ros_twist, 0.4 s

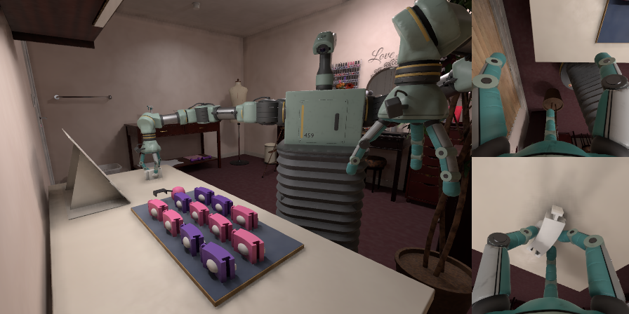R 126 -783 42, 3 5 -100, -49 -87 -6, 32, tips 0 -31 147, 16 12 144, -16 12 144. L 547 144 232, 0 0 -100, 0 -100 0, 142, tips 0 82 147, 71 -41 147, -71 -41 147. Base. Camera 1026 7 356, -91 -35 -22, -35 94 -2

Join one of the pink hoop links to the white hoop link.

right_twist: {linear: {x: -0.001, y: -0.001, z: 0.046}, angular: {x: 0.00, y: 0.00, z: 0.00}}
right_gripper: {position: 0.059}
right_thumb: {thumb_x: 0.000, thumb_y: -0.028, thumb_z: 0.000}
right_index: {index_x: 0.041, index_y: 0.020, index_z: 0.007}
right_middle: {middle_x: -0.043, middle_y: 0.021, middle_z: 0.007}
left_twist: {linear: {x: 0.000, y: 0.000, z: 0.000}, angular: {x: 0.00, y: 0.00, z: 0.00}}
left_gripper: {position: 0.142}
left_thumb: {thumb_x: 0.000, thumb_y: 0.000, thumb_z: 0.000}
left_index: {index_x: 0.000, index_y: 0.000, index_z: 0.000}
left_middle: {middle_x: 0.000, middle_y: 0.000, middle_z: 0.000}
cmd_vel: {linear: {x: 0.000, y: 0.000}, angular: {z: 0.000}}
